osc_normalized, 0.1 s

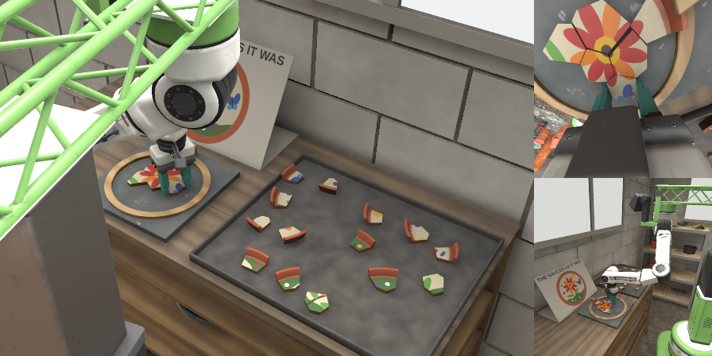R 627 229 884, 0 0 -100, 78 -62 0, 45. Base. Camera -504 -438 1970, 72 27 -63, 36 -93 1

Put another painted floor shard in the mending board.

[0.000, 0.000, 0.000, 0.000, 0.000, 0.000, 0.24, 0.000, 0.000, 0.000]
